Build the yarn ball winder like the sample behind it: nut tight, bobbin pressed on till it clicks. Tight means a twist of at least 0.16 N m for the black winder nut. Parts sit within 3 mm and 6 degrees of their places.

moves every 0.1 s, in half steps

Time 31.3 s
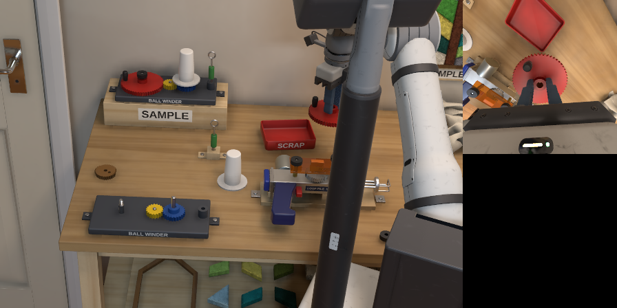C535 R567741646500600500565500576024e583649563

R404498447500492502500
R402500447500492500500
R402502447500492500500
R402502447500492500500
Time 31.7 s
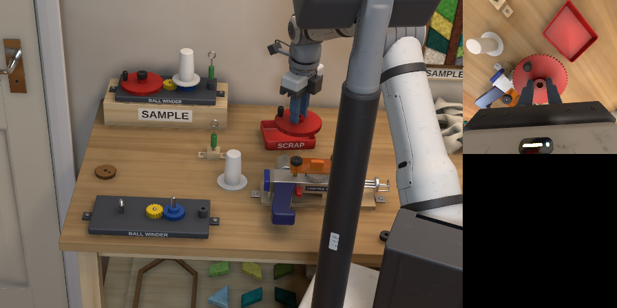C535 R546741635500600500560500580024e573644556

R404500447500492500500
R402502447498492502500
R402502447498492502500
R404502447500492500500
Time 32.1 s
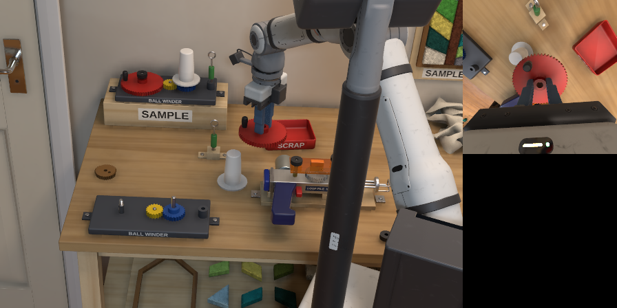C535 R524742623500600500555500583024e564643551

R404500447500494500500
R402500447500494502500
R404502449500492502500
R404502447500492500500
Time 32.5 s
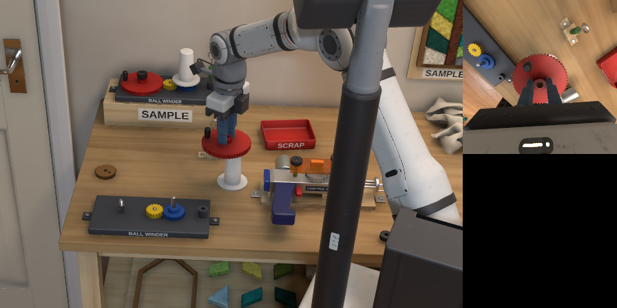C535 R503743612500600500551500586024e554644546

R402502447500492500500
R402500447500492500500
R404502447500492500500
R404504447500492502500
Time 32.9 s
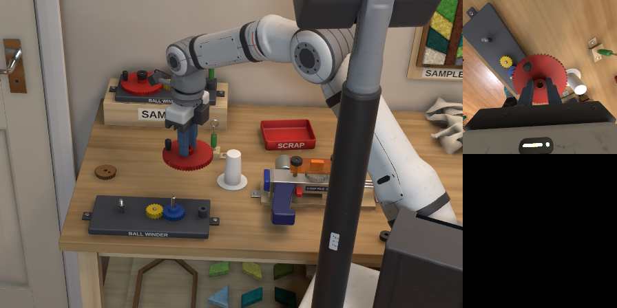C535 R482743601501600500545500589024e544648542

R404506447500492502500
R404508447500492500500
R404514449500492500500
R406522449500492502500
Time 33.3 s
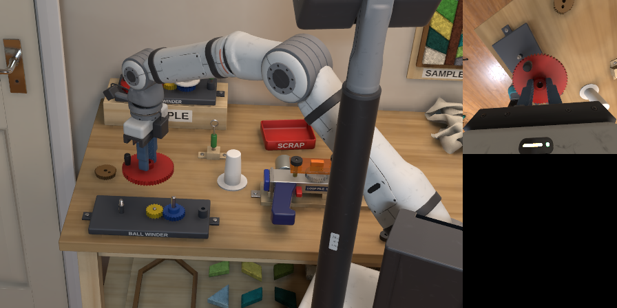C535 R461746590500600500540500592024e532655538

R419534455500492502500
R434542463500494500500
R460540479500496500500
R483530492
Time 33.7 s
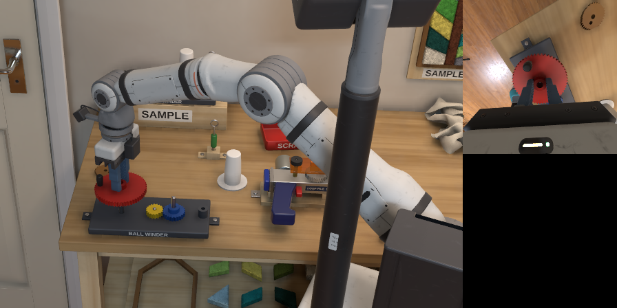C535 R449754583501600500536500593024e522665536

R496514499500498502500
R500504500
hold
hold
hold
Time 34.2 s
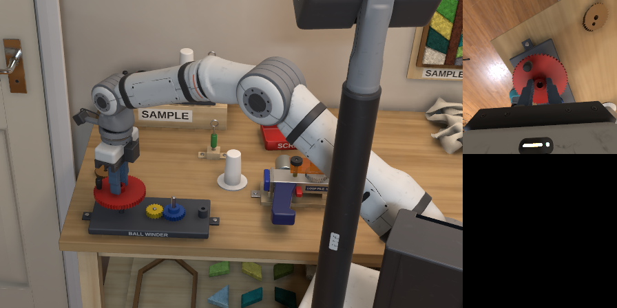C535 R448755583500600500536500593024e522666536

hold
hold
R502500500
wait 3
R500506500
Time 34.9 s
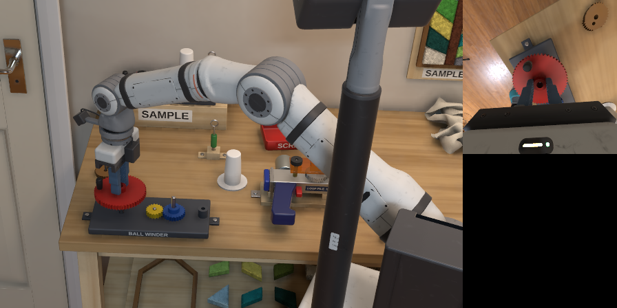C535 R449756583500600500536500593024e522666536

R502516500
R502530500
R500538500
R500532500
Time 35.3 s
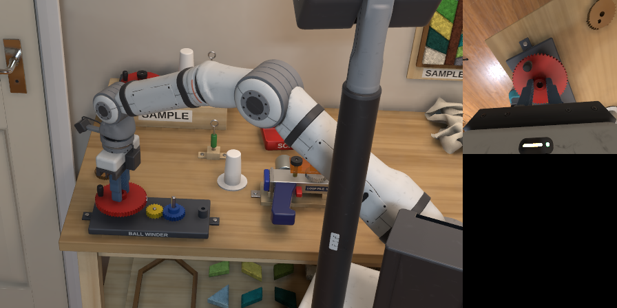C535 R449762583500600500536500593024e521668537

R500522500
R500520498
R500522498
R500518500
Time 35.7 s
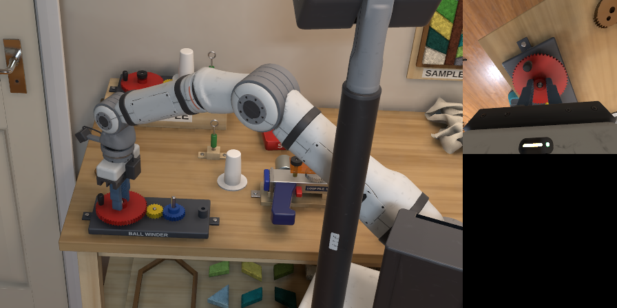C535 R449767583500600500536500593024e520670538

R500512500
hold
hold
R500502500500500500514
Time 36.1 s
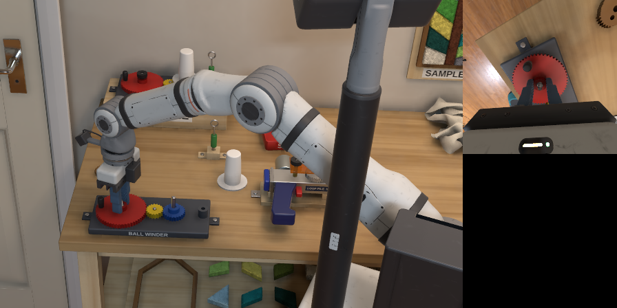C535 R449768583500600500536500593024e519671538

hold
hold
hold
R502496500
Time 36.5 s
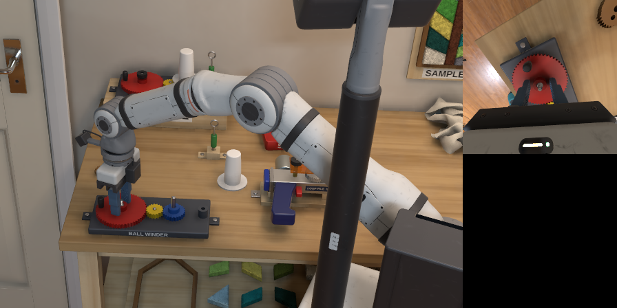C535 R449769583500600500536500593038e519671538

R502486500
R504470501
R518450498
R539436497500498500512
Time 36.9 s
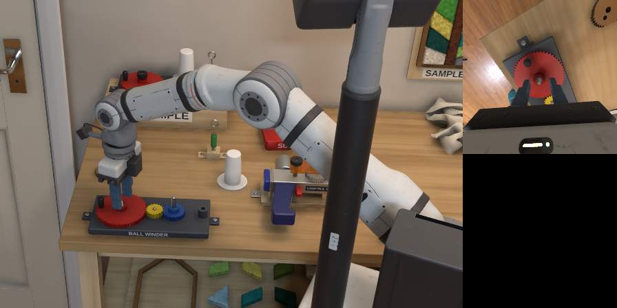C535 R450763583500600500536500593038e522667537

R571448495500496500500
R598470495500494500500
R610488492
R612496492500496500500
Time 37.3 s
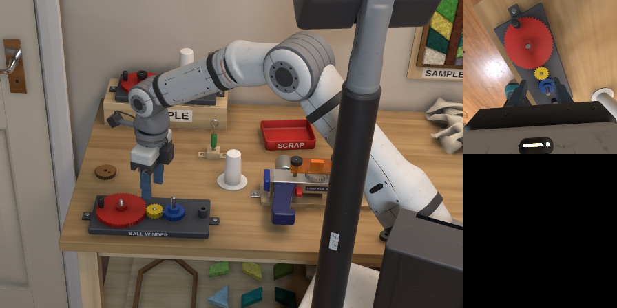C535 R470755582499600500533500595050e534651534

R612500492500494498500
R612502492
R612502492498496500500
R612500492498496500500
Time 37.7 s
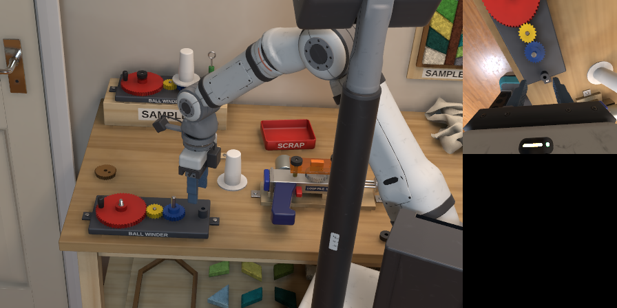C535 R494756580499600500529500596050e548639532

R612500492500496498500
R612502492500494498500
R612502492
R612502494500496500500
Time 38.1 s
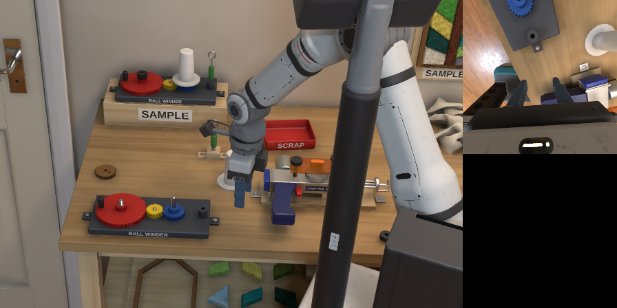C535 R518756578500600500526500597050e561632529

R612500492500496500500
R612500492500494498500
R612502492500494498500
R610502492
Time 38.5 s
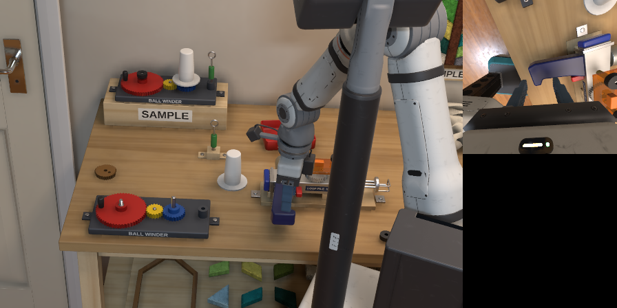C535 R543757576499600500522500598050e573626526

R612500492500496500500
R612500494500494498500
R612502494500496498500
R612504492500496498500
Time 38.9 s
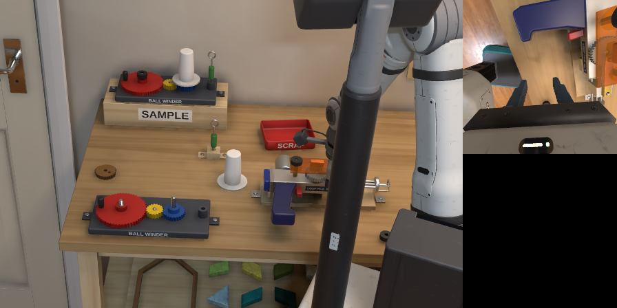C535 R567757574499600500519500598050e584623523

R612508492500496498500
R608514494500496500500
R591534496498496500500
R571552497500496498500
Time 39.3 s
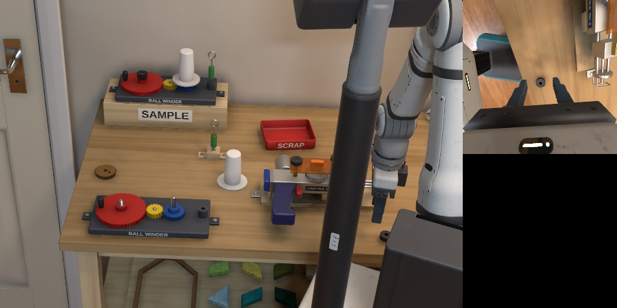C535 R589761572499600500516500599050e592623525

R540550499500496498500
R514536500
R502518500
hold
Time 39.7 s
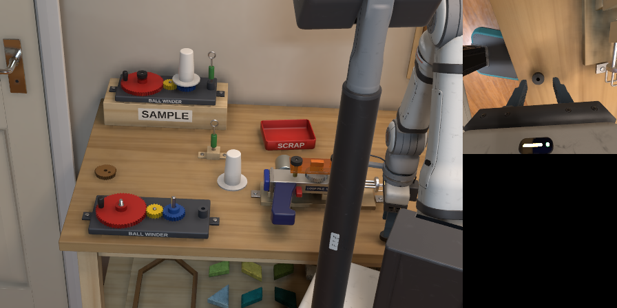C535 R595769572499600500514500599050e594627533

hold
hold
R500506498
R501512496
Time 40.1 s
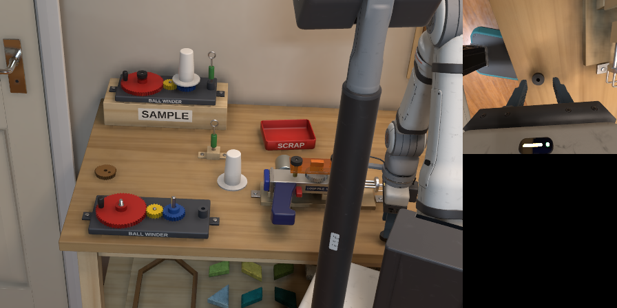C535 R595770572500600500514500599050e594627533

R501522494
R499530496
R498526498
R500516500
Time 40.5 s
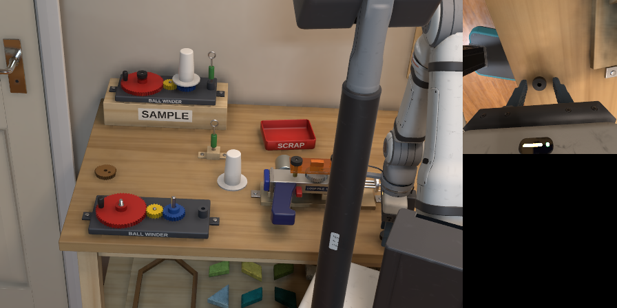C535 R594775571500600500514500599050e594630539

R500508498
hold
R500500500
R500500500500500500460
R500500500500500500460
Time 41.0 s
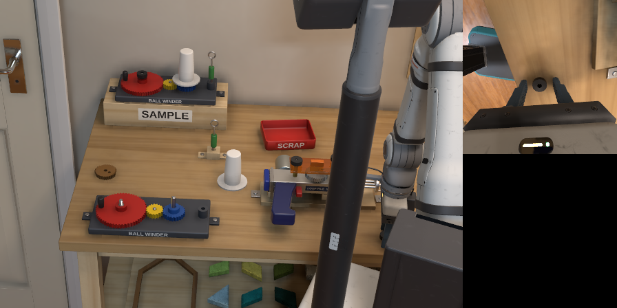C535 R594776571500600500514500599050e594630540

R500500500500500500460
R500498500500500500460
R500498500500500500467
R500500500
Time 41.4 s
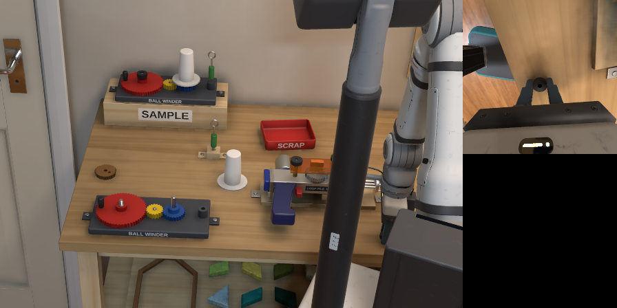C535 R594776571500600500514500599026e594630540

hold
hold
hold
R500488500
R498472500500496500500
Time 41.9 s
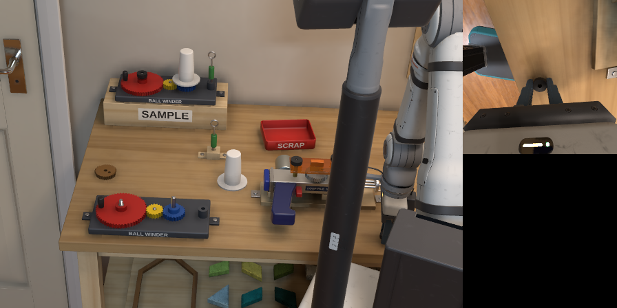C535 R594775571500600500514500599026e594630539

R486450500500482500500
R469434502500468500500
R443436505500458500500
R419446506500454500500
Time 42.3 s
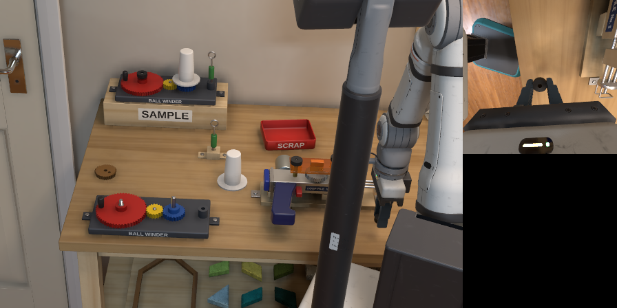C535 R588763571500600500493500600026e591624526

R402462505500452500500
R398474507500452502500
R396486507498452502500
R394492508498452502500
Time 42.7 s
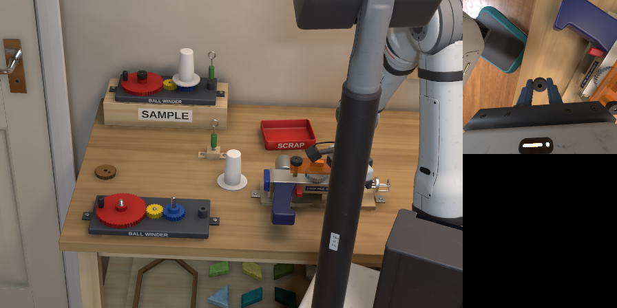C535 R566757573501600500458500591026e584623522

R392496506500452502500
R392498506500452502500
R392500506500450502500
R392500508500450502500
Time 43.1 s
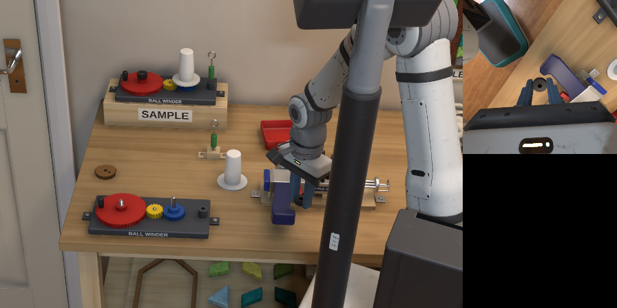C535 R543756575501600500428501570026e573626525

R394500506500452502500
R394500506500452502500
R392500508500452502500
R392498508500452502500
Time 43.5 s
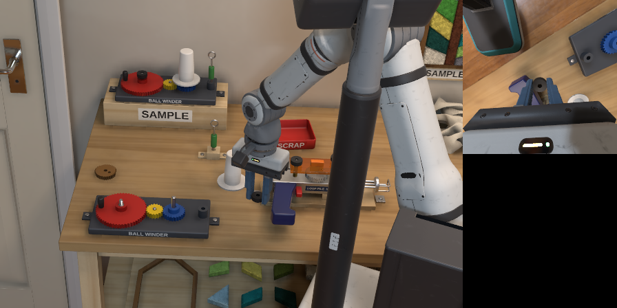C535 R520755576500600500408500539026e562630528

R394498506500452502500
R394498506500452500500
R394500506500452500500
R394500506500452502500
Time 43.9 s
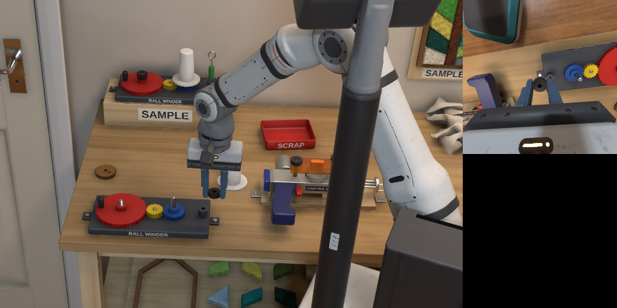C535 R497755578501600500400501504026e549637530

R394498506500452502500
R394500506500454502500
R394502506500454502500
R398504507500452502500
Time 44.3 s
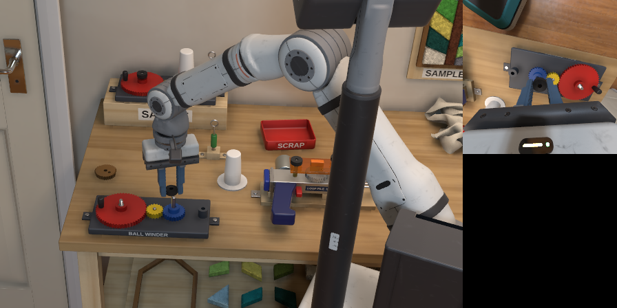C535 R474755579501600500405500468026e537648533

R406508506500456502500
R419514506500462500500
R443516503500472500500
R469516502500484502500
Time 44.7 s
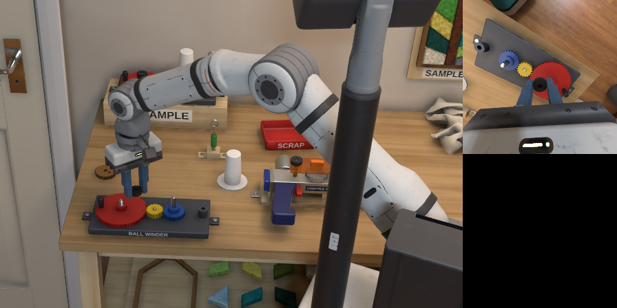C535 R457757581501600500418501443026e526659535

R488508500500492502500
hold
hold
hold
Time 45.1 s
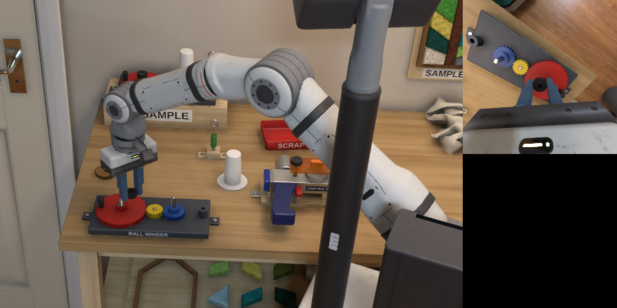C535 R455758581500600500420500440026e525661535

R492500503
R481504508
R472510511
R472512511
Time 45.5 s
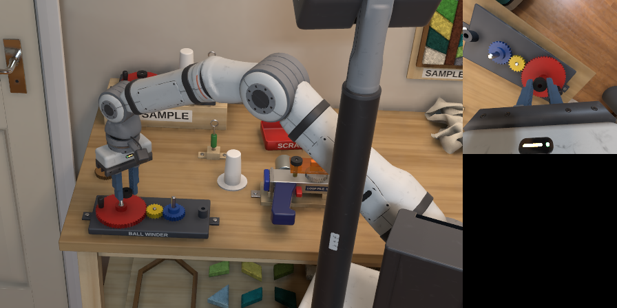C535 R451759582500600500420500440026e523665536

R481514506
R494516501
R500514500
R502514500
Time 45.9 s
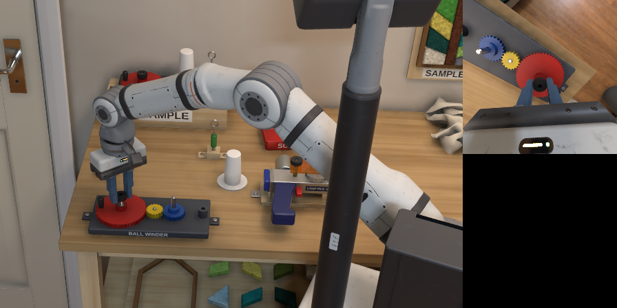C535 R449762583500600500420500440026e521668537

R500514500
R500514500500500500500
hold
hold
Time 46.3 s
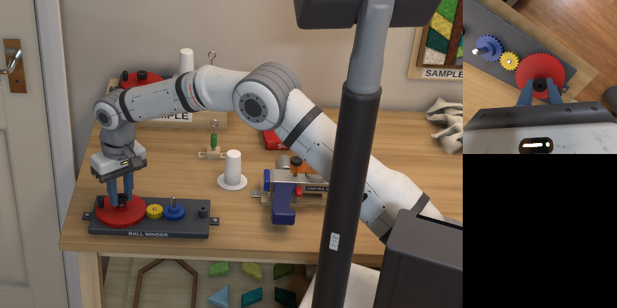C535 R449764583500600500420500440025e520669537

R500504500500546500500
R500504500500592500500
R500504500500608500500
R500504500502610500500
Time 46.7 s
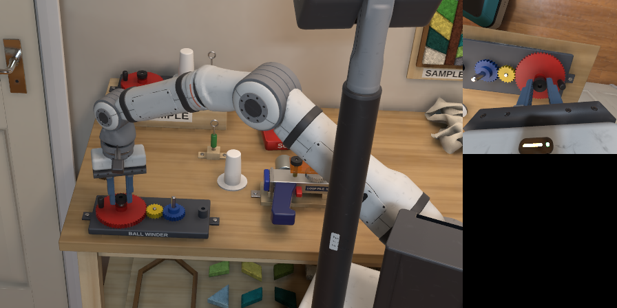C535 R449764583500600500401500488025e520669537

R500504500502610500500
R502504500500610500500
R502504500500610500500
R502504500500610498500
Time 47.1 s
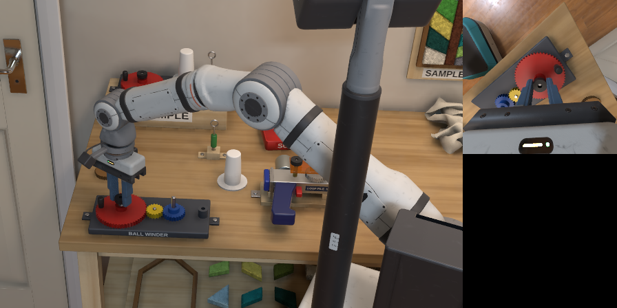C535 R449764583500600500423500564025e520669537

R502504500500610498500
R502504500500610500500
R502504498500610500500
R502504498500612498500
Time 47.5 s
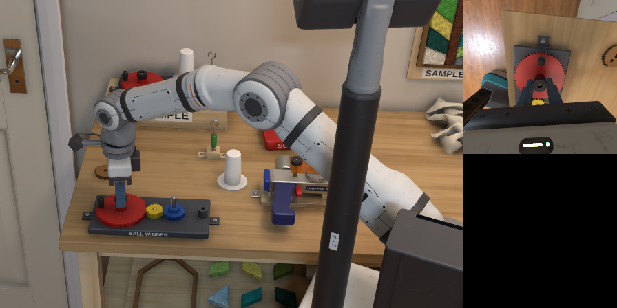C535 R449764583499600500494500600025e520669537

R502504498500612498500
R502504498500610498500
R502504498500610498500
R502504498500610498500
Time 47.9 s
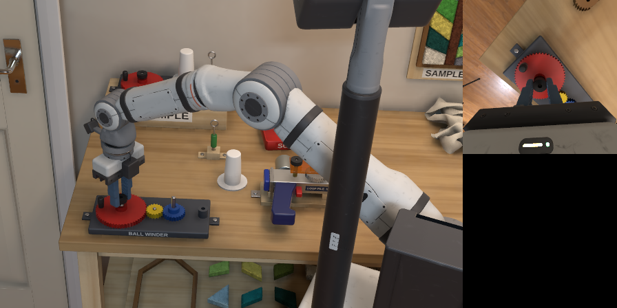C535 R449764583499600500569500573025e520669537

R502504498500610498500
R502504498500610498500
R502504498500610498500
R502504498500610498500
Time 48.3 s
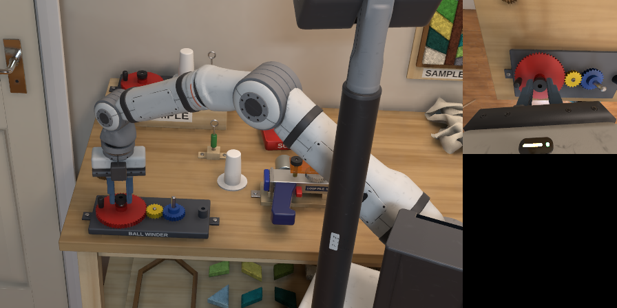C535 R449764583499600500600501500025e520669537

R500504498500610498500
R500504498500610498500
R500504498500610500500
R500504498500610500500
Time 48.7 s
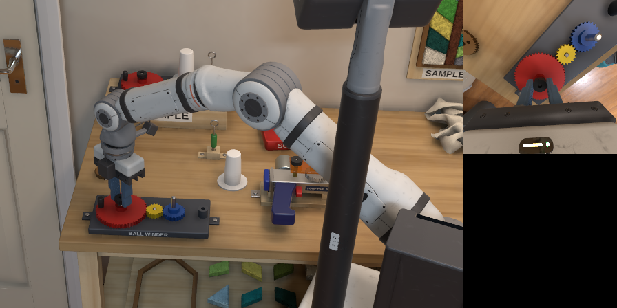C535 R449764583500600501569501427025e520669537

R500504498500610500500
R500504498500610500500
R500504498500612500500
R500504498500604500500
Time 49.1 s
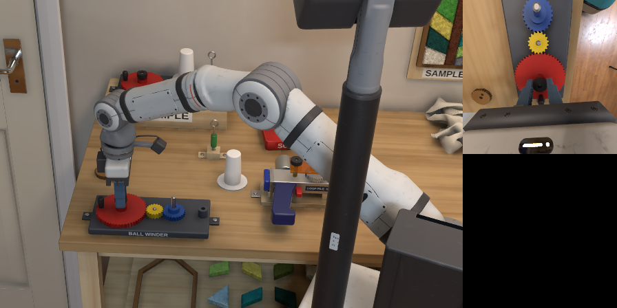C535 R449764583500600500494500400025e520669537

R500504498500564500500
R500504500500524500500
hold
hold
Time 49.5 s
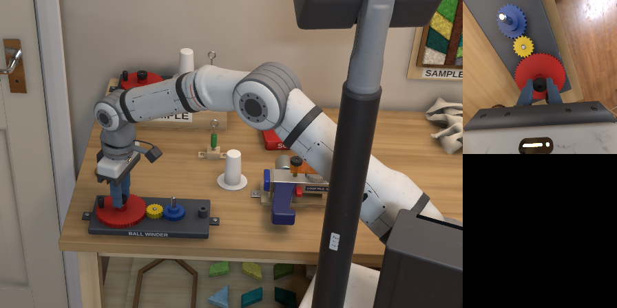C535 R449764583500600500466500406025e520669537

R500504500500500500511
hold
hold
hold
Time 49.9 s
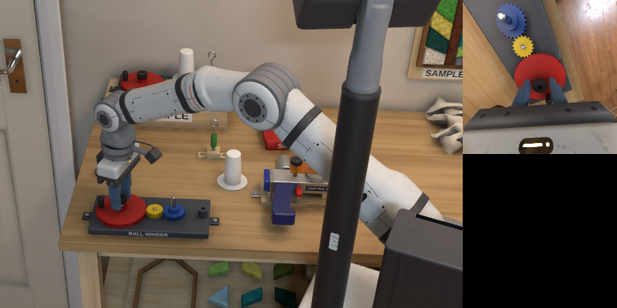C535 R449765583500600500466500406036e520669537

R500498500500494500500
R500498500500454500500
R500500500500412500500
R500498500500392500500
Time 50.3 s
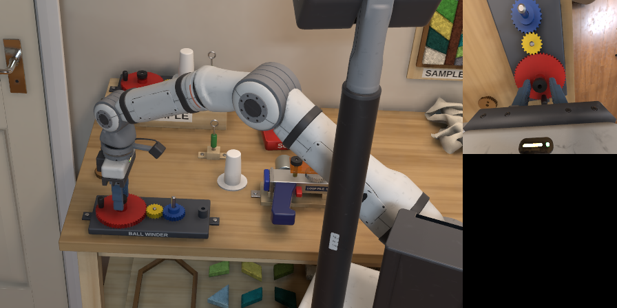C535 R449765583500600500498500400036e520669537

R500500500498388500500
R500498500498388500500
R502500500500388500500
R500498500500388502500
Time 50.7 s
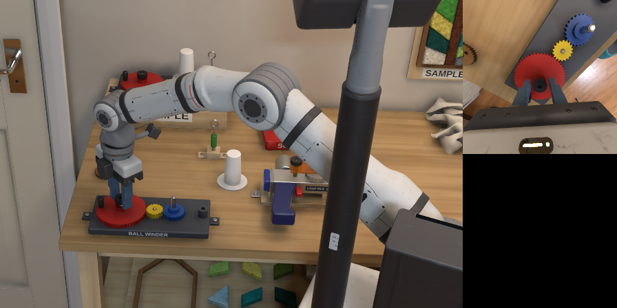C535 R449765583500600500573500432036e520669537

R500498498498388500500
R500500500500388500500
R500500500500388500500
R500498500498388500500
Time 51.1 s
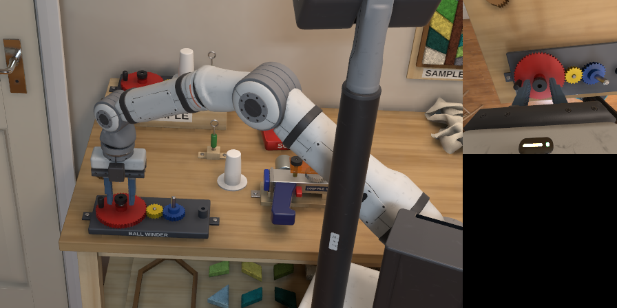C535 R449765583500600500600500509036e520669537

R500500500498388500500
R500500500500388502500
R500498500500388502500
R502498500500390500500
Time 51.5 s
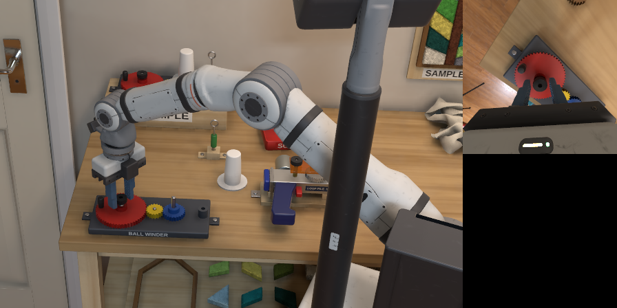C535 R449764583499600500560500580036e520669537

R500502500500390500500
R500500500500388500500
R500498500500388500500
R500498500500388500500
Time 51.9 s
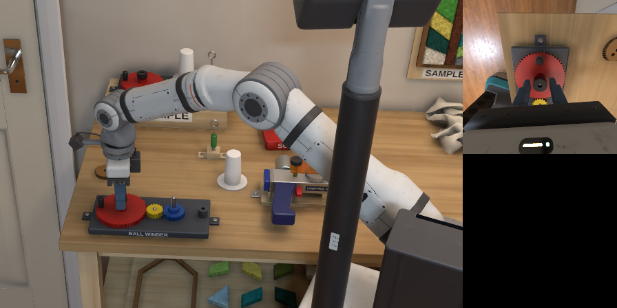C535 R449765583500600500481500598036e520669537

R500500500498388500500
R500500500498388500500
R500500500500388500500
R500498500500388502500
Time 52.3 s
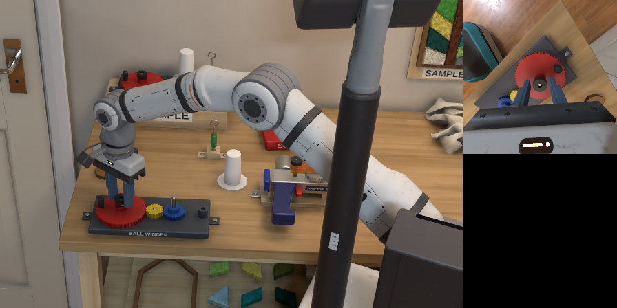C535 R449765583500600500414500551036e520669537

R500498498500388502500
R502498500500388500500
R500498500500388500500
R500500500500388500500
